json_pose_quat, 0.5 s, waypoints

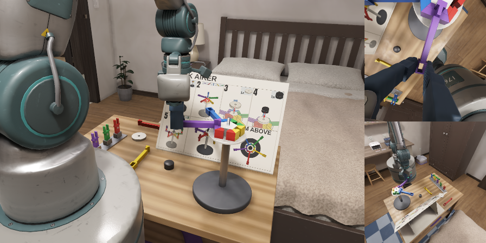R 347 2 227, -7 -7 -99, -79 -60 10, 19. Camera -121 -410 543, 69 58 -44, 65 -76 1
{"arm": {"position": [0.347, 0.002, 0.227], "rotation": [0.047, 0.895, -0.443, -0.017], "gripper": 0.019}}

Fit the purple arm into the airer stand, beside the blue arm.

{"arm": {"position": [0.348, 0.002, 0.214], "gripper": 0.000}}
